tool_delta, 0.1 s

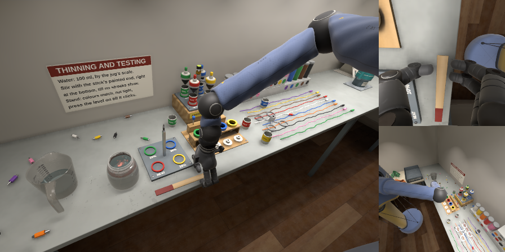R 101 693 500, 0 100 1, 43 1 -90, 33, tips 0 -29 158, 15 27 159, -15 26 159. Base. Camera 695, 4 63 77, 100 -7 0

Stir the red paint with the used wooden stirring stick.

R500501503500500500491t500505500i500496501m500496501
